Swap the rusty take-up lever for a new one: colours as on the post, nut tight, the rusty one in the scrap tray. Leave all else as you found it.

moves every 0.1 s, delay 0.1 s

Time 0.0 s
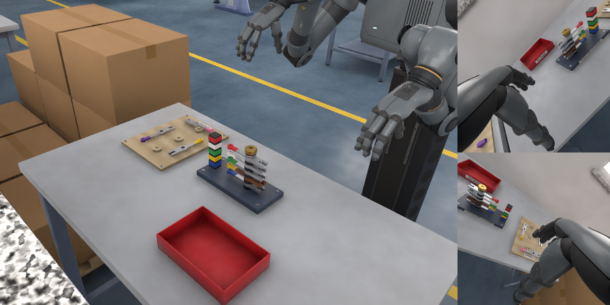C533 R528589527500600500415500447096t517487622i529606624m506607625r482607621e567611594 L588607434500600501585499553096t517513622i529394623m506393625r482393621e650621491

hold
B505500504
B519500514
B533501526
R495503495 L496503496 B539501533
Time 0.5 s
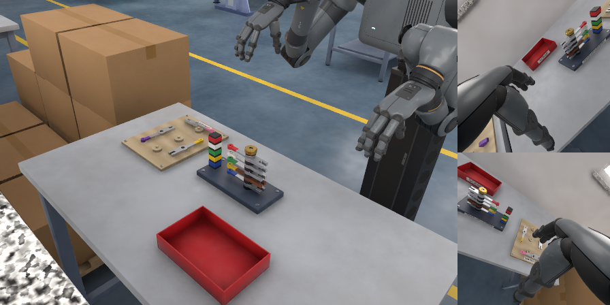C533 R526588522499600499417499445096t517487622i529606624m506607625r482607621e564611591 L588606431500600500583500555096t517513622i529394623m506393625r482393621e648621489

B535501528
B521500516
R505497505 L504497504
hold
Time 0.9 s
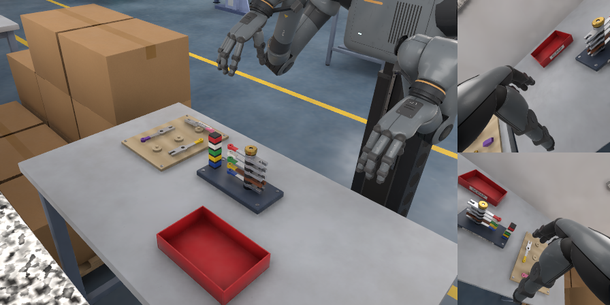C533 R515590503500600501421501439096t517487622i529606623m506607625r482607621e549610576 L583608417501600502579498561096t517513622i529394623m506393625r482393621e641621481

hold
hold
hold
hold
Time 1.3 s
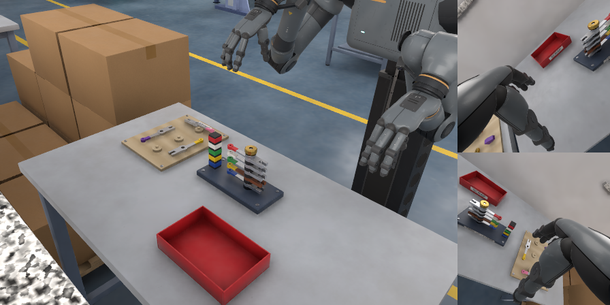C533 R516589506500600500420500439096t517487622i529606623m506607625r482607621e549611577 L585607419500600501579499561096t517513622i529394623m506393625r482393621e641621482

hold
hold
R501499501
hold
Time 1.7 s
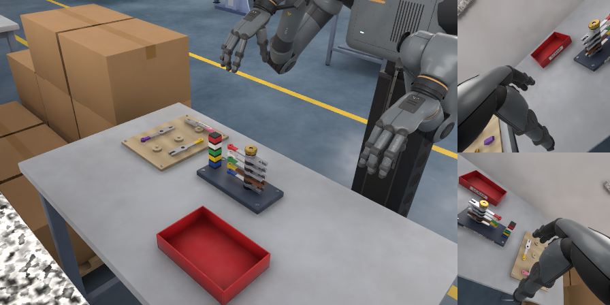C533 R517589506499600500420499439096t517487622i529606623m506607625r482607621e549611576 L585607420500600501580500561096t517513622i529394623m506393625r482393621e641621482

hold
Lr501511501
Lr504542495
Lr505563468
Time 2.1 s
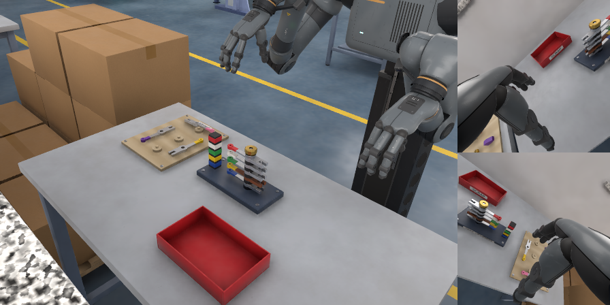C533 R517589506500600500420500439096t517487622i529606623m506607625r482607621e549611576 L585607419500600501579499561096t517513622i529394623m506393625r484410622e641621482

Lr504551450
Lr501523457
hold
Lr500501493
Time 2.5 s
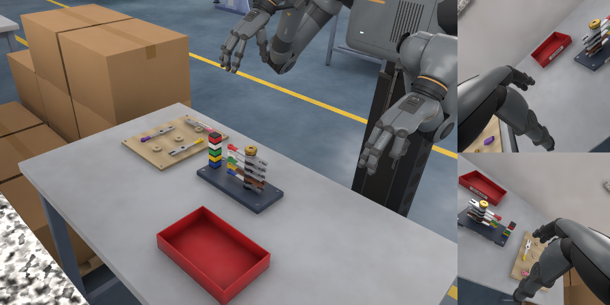C533 R516589506500600500420500439096t517487622i529606623m506607625r482607621e549611576 L585607419500600501579499561096t517513622i529394623m506393625r487461573e641621482

Lm500501500r500499495
L497497501500505500500t500494502i499506501m500506500e502500493
L493493503500512500500t500489502i499511501m500512500r500499498e505500481
L485492506499518500500t500488501i499511501m500512500e506500471
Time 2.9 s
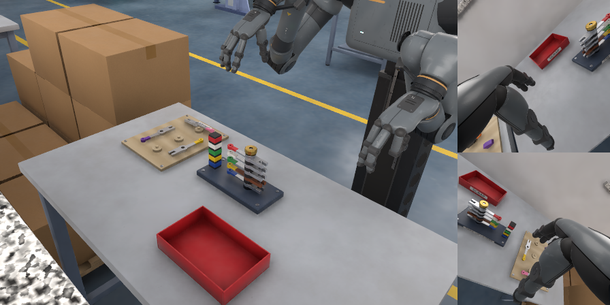C533 R516589506500600500420500439096t517487622i529606623m506607625r482607621e549610576 L583605420500600501584499554091t517508624i528401625m506399625r487460567e642620478

L474493510500523500500t500488500i499512500m500512500e504498466
L464496514500527500500t500490500i499512500m500512500e503494461
L457498517500531500500t500488500i499511500m500512500e503490456
L454500518501533500500t500493500i500501500m500502500e498486455
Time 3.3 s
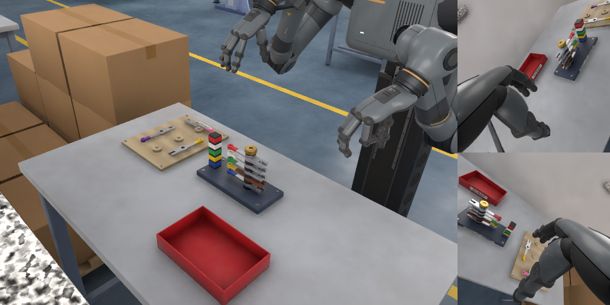C533 R517589506499600500420500439096t517487622i529606623m506607625r482607621e549611576 L571603425501600500597499523064t517495624i527414625m506413625r487460567e643619466

L453500518501533501500t501479498i499508500m500508499r500500498e485484465
L453500518501532501500t500498500i500504500m500504500r500500501
L452500519501533501500t500495499i500505499m500505499r500499500e471479475
L452499519501533501500t499506500i500500499m500500501r500500501e470475473
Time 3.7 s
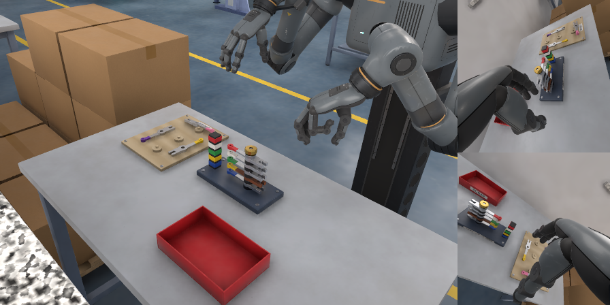C533 R517589506499600500420500439096t517487622i529606623m506607625r482607621e549611576 L551603432501600500597499474045t517482623i526421625m506421624r487460566e637613451

L453500518500533501500i500499500
L453501518500533501500m500499500
L452502518501533501500
L456507517501531501500
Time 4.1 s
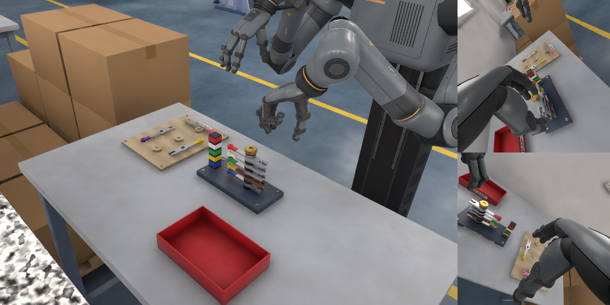C533 R517589506499600500420500439096t517487622i529606623m506607625r482607621e549611576 L531604440501600500572499431049t517486623i527420625m506420625r487460567e622601442

L464515515500528501500e468467496
L477518509500524501500e478472495
L489517503500520501500
L497512501500514501500
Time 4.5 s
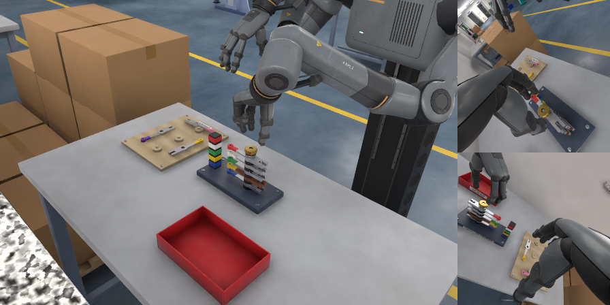C533 R516589506500600500420500439096t517487622i529606623m506607625r482607621e549610576 L518610445501600500540500408049t517486623i527420625m506420624r487460567e607587439

L499505500500506501500
hold
hold
hold
L500505501
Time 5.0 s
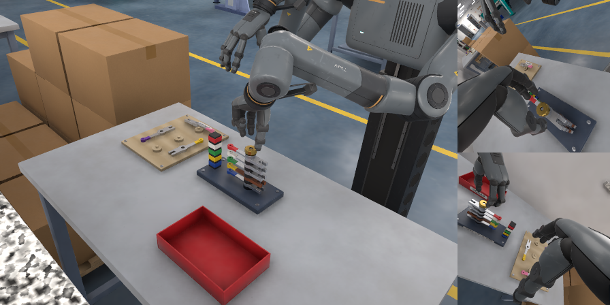C533 R517589506500600500420500439096t517487622i529606623m506607625r482607621e549610576 L518612446500600500532500405049t517486623i527420625m506420624r487460567e605584440

L499510501
L499512501
L499511501
hold
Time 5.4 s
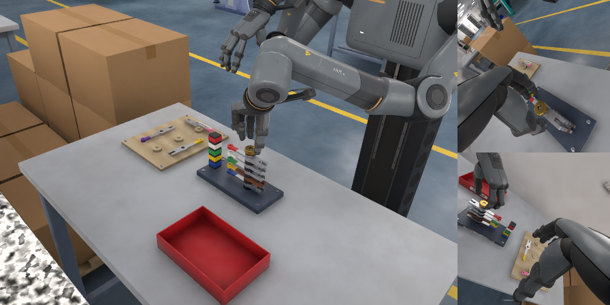C533 R516589506500600500420500439096t517487622i529606623m506607625r482607621e549610576 L517616446500600500532500405049t517486623i527420625m506420624r487460567e605585441

L500502500
hold
hold
L500504500499501500500t500497500i500503500m500502500
L500508500t500494500i500505500m500504500
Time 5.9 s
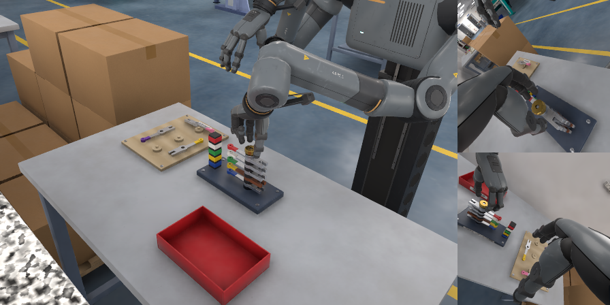C533 R517589506500600500420500439096t517487622i529606623m506607625r482607621e549610576 L517617446500600500532500405049t517486623i527420625m506420624r487460567e605586441

L500508500i500505500m500504500
L500506500t500496500i500505500m500504500
Lt500497500i500505500m500504500
Lt500497500i500505500m500504500
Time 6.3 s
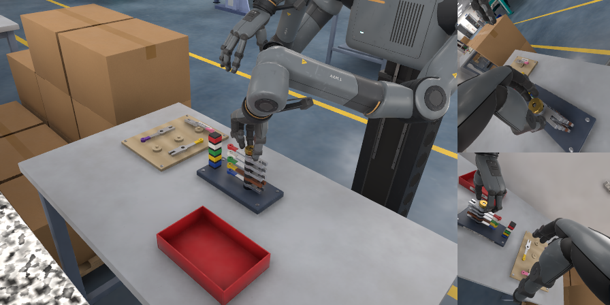C533 R516589506500600500420500439096t517487622i529606623m506607625r482607621e549610576 L517620446500600500531500405039t517481623i526426625m506424624r487460567e605586441

Lt500497500i500505500m500504500
Lt500497500i500505500m500504500
Lt500497500i500505500m500504500
Lt500497500i500501500m500504500
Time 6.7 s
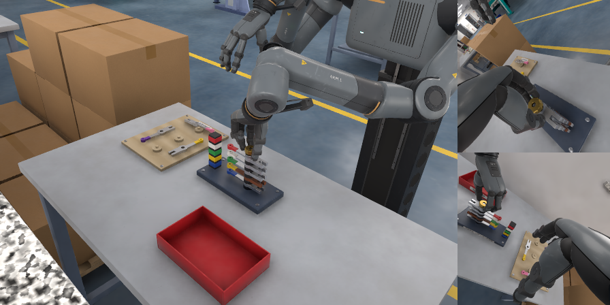C533 R517589506500600500420500439096t517487622i529606623m506607625r482607621e549610576 L517621446500600500531500405030t517477623i525432625m506430624r487460567e605586441

Lt500496500i500500499m500504500
Lt500496500m500504500
Lt500499500m500501500
Lt500494499i500505500m500502499r500500499
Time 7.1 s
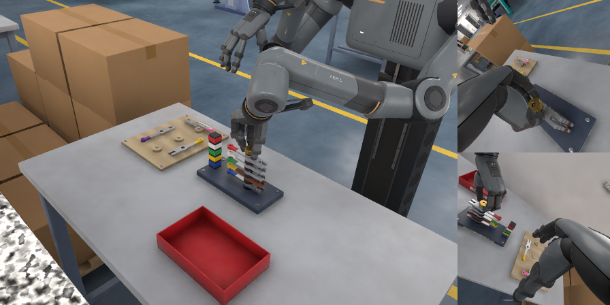C533 R516589506500600500420500439096t517487622i529606623m506607625r482607621e549610576 L517621446500600500531500405025t517474624i525432624m506433625r487460567e605586441

L500500500500499500500t501487496i499509498m500506497r500500497
L500500500500493500500t502481494i499512497m500509496
L500500500501488501500t502485496i499509498m500507498r500500497
L500500500501486501500t501489497i499507498m500505498r500500497
L500500500500484500500r500500497
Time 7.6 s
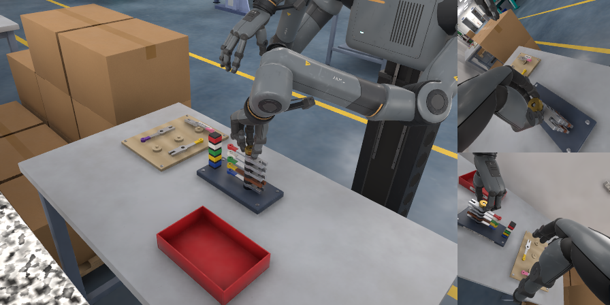C533 R517589506500600500420500439096t517487622i529606623m506607625r482607621e549610576 L517621446500600500540500408021t516472623i525433624m506435624r487460564e608589441

L500500500500480500500m500505498r500500497
L500500500500473500500t502488497r500500497
L500500500500461500500
L500500500500450500500r500499498e527527511
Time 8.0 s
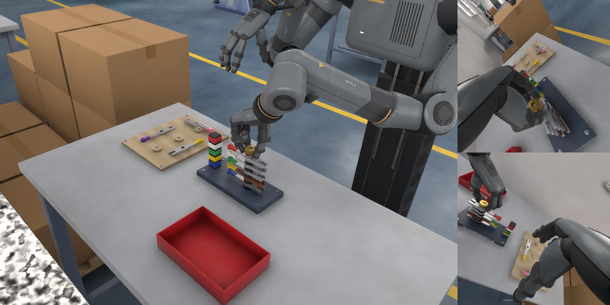C533 R516589506500600500420500439096t517487622i529606623m506607625r482607621e549610576 L517621446500600500572500430022t516472623i525433624m506435624r487460559e617599444

L500501500500445500500t502487497r500499498e524524512
L500501501500444501500t503485496i499508498m500506498
L500500501500445501500t503483495i499510498m500507498r500499499e505514522
L500500501500447500500t503482495m500508498e499501504
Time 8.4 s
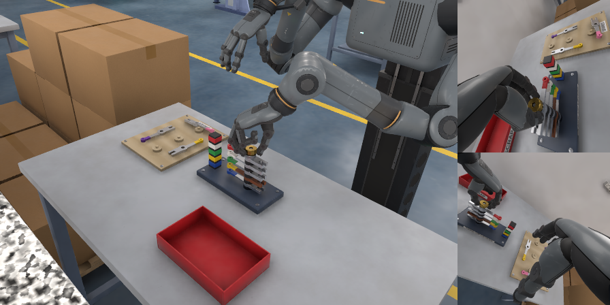C533 R517589506500600500420500439096t517487622i529606623m506607625r482607621e549611576 L517621446500600500600500494022t516472623i525433624m506435624r487459557e623606449

L499500500499456500500i499510497m500508497r500499499e495491488
L500500499499467500500e491489488
L500500499500481500500
L500500499500493499500t503484496i499508498m500506498
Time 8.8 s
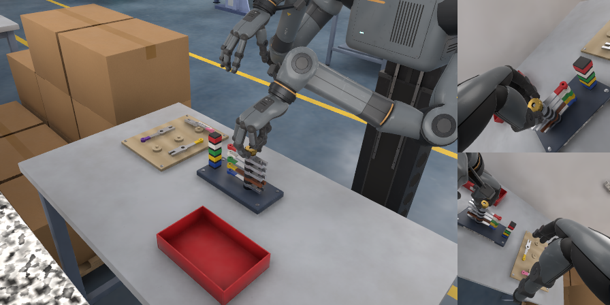C533 R517589506500600500420500439096t517487622i529606623m506607625r482607621e549611576 L517620446499600500583501556021t516472623i525434624m506435624r486458556e622605448

Lt503488497i499506499m500504499
hold
L500501500500499500500t502488497
L500501500500490500500e496497499
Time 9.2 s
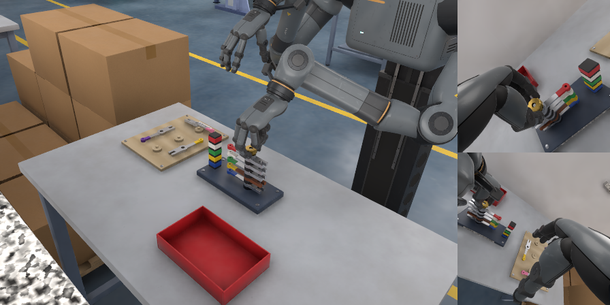C533 R517589506500600500420500439096t517487622i529606623m506607625r482607621e549611576 L517620446500600500579500561022t517473623i525433625m506435624r486458556e621604448

L500501500500479500500e490491496
L500501500500466500500e480482493
L500501499500456500500e471474493
L500501499500450500500t502487497i499508498m500505498e465468498
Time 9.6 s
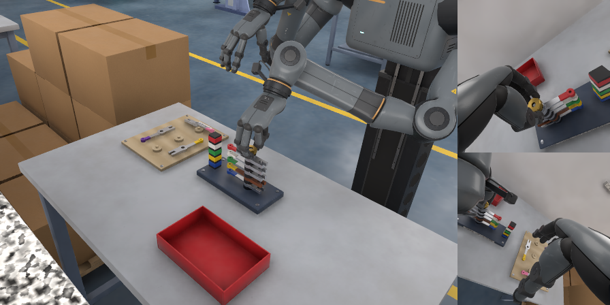C533 R517589506499600500420500439096t517487622i529606623m506607625r482607621e549610576 L517620447500600500558500582022t517472623i525433625m506435624r486458556e616600446

L499500499501450500500t502485496m500506498e463462499
L499500499501461500500t503483495i499509497m500507497e468449485
L500500498500474500500t503482494i499510497e478450481
L501499498500480500500e484460490
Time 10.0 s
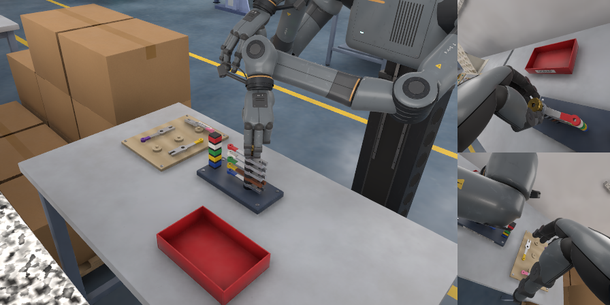C533 R516589506499600500420500439096t517487622i529606623m506607625r482607621e549611576 L517621447500600500494500600021t516472623i525434625m506435624r486458556e602583443

L501499498501481500500i499508498e486469498
L500499498501482501500e487474502
L500499499501477501500e485474508
L500499499501464501500e478470520
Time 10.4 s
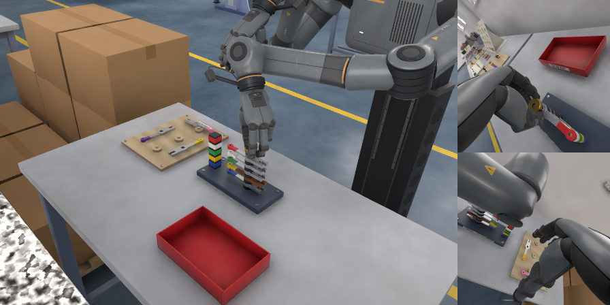C533 R516589506500600500420500439096t517487622i529606623m506607625r482607621e549610576 L517621447500600499466501594021t516473623i525435624m506436623r486458556e595569442

L500499498501458500500e476472530
L500498499501463500500e481482531
L500498499501474501500
L501498499500488501500
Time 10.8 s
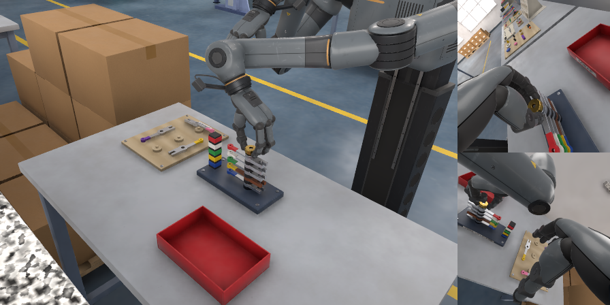C533 R516589506500600500420500439096t517487622i529606623m506607625r482607621e549610576 L517621447501600500419501559021t516473623i525435624m506436624r486458556e585558455

hold
Lt505480495
hold
L500499499t503488498i500505499m500504499e499496500
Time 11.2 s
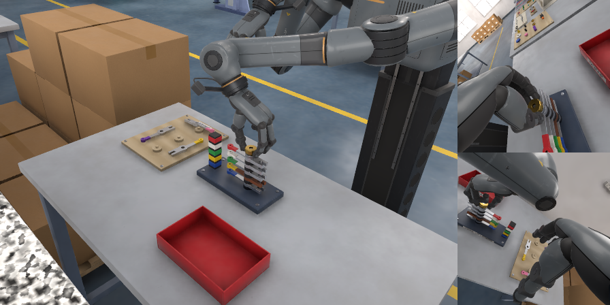C533 R516589506500600500420500439096t517487622i529606623m506607625r482607621e549610576 L517621447500600499416501554021t516473623i525435624m506436624r486458556e585558456

L499499499501501500500t500498499i500501500m500501500e499494502
L498498500501502501500t499501500i500499500m500499500e497494501
Lt500501500i500499500m500499500e500495498
L498500501501507500500t500502499i500498499m500498499
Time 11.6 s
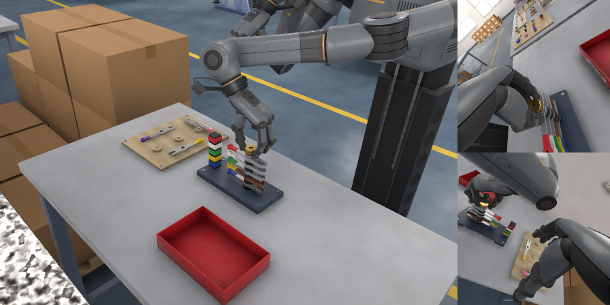C533 R517589506500600500420500439096t517487622i529606623m506607625r482607621e549610576 L517620446500600499416500555025t516475623i525434625m506434624r486458556e584556456

L498501502500517500500t500502499i500497499m500498499e506491484
L499501502500530500500t500504499i500496500m500497499
R500500500 L500500500500543500500t500502500m500498499
L501500500500552500500m500498500e521483459
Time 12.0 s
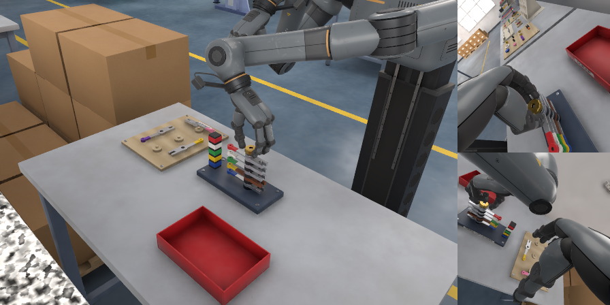C533 R516589506500600500421500439096t517487622i529606623m506607625r482607621e549611576 L517620447500600499432501573030t516478622i526431624m506431624r486458556e586553449

L502500500500556500500m500499500
L502500501500556499500i500499500m500499501r500501504e528480461
L502500501500556499500t501500501i500498500r500501505
L502500500500556500500m500499501r500501505e535483467
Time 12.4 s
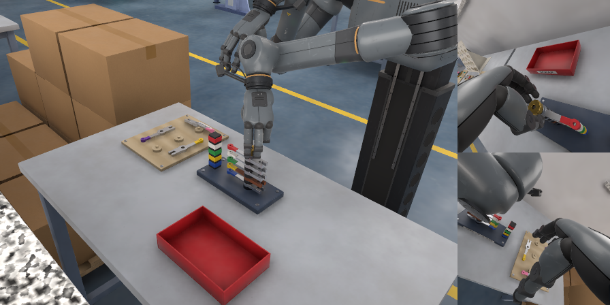C533 R517589506500600500420500439096t517487622i529606623m506607625r482607621e549611576 L517620446500600499507501600033t516479623i526429624m506429623r487458557e597545432

L502501500501556500500r500501506
L501500500501556500500r500501505e537489474
L501500499500556500500
L500499499500553500500r500500502e525487487
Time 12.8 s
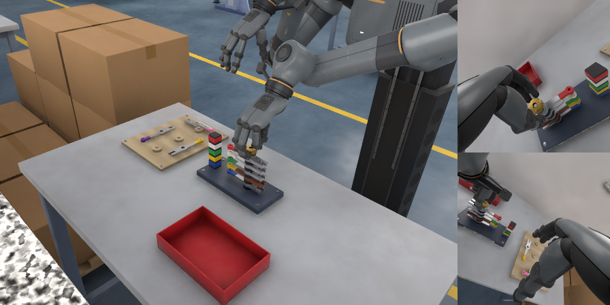C533 R517589506500600500420500439096t517487622i529606623m506607625r482607621e549611576 L518621446501600499585500553034t517479624i526428625m506428624r487460565e616538418

L499499500501547500500
L498498500501541501500
L498499499501535501500
L498498498500528501500
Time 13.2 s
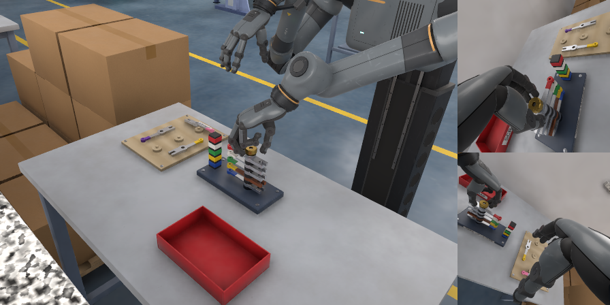C533 R516589506500600500420500439096t517487622i529606623m506607625r482607621e549611576 L518621446500600500599499488034t517479624i526428625m506428624r487460567e618530417

L497498498499522501500e491488508
L498499499499520500500e499514497
L500501500500521499500e506532490
L502501499500523499500e507541490
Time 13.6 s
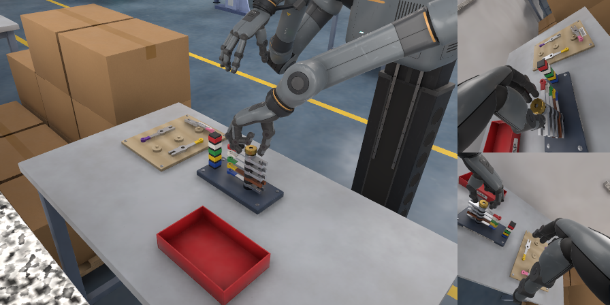C533 R516589506500600500420500439096t517487622i529606623m506607625r482607621e549611576 L517620446500600499591500459034t517479624i526428625m506428624r487460567e616530419

L501501499499530499500e502551495
L500501499499538499500
L500501499500540500500
L499499501500535500500
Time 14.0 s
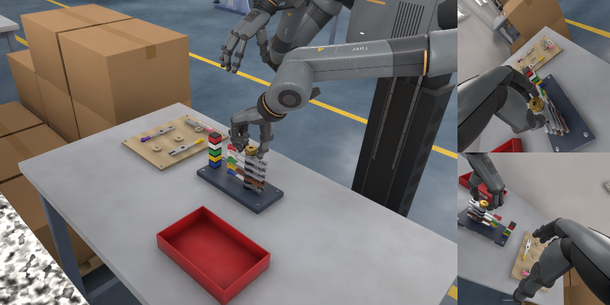C533 R517589506499600500420500439096t517487622i529606623m506607625r482607621e549611576 L517620446500600500558500419034t517479624i526427625m506428624r487460567e614551419

L500500501500525500500
L500500501500513500500
hold
hold
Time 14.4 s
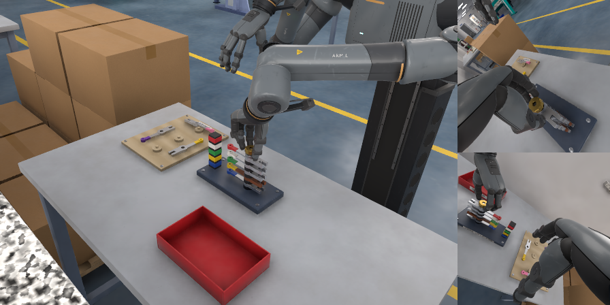C533 R516589506500600500420500439096t517487622i529606623m506607625r482607621e549611576 L517621446500600501531501405034t517479624i526427625m506428624r487460567e608554423

hold
L500500499499499500500t500495500i500504500m500505500
L500500499499498500500
L501499500499498500500t500495500i500505500m500505500
